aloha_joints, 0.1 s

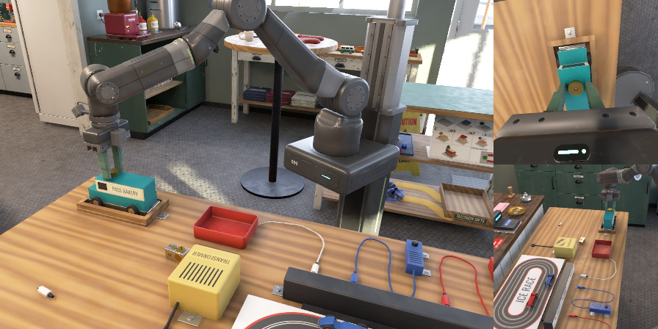R joints 12 62 47 0 72 51, 714 -205 107, -1 0 -100, -89 -46 0, 36. Torso joints 487. Base. Camera 1031 675 547, -59 -68 -43, -76 65 2
[0.209, 1.080, 0.815, 0.003, 1.251, 0.885, 0.33, 0.487, 0.000, 0.000, 0.000]

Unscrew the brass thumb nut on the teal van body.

[0.209, 1.076, 0.824, 0.001, 1.238, 1.366, 0.33, 0.487, 0.000, 0.000, 0.000]
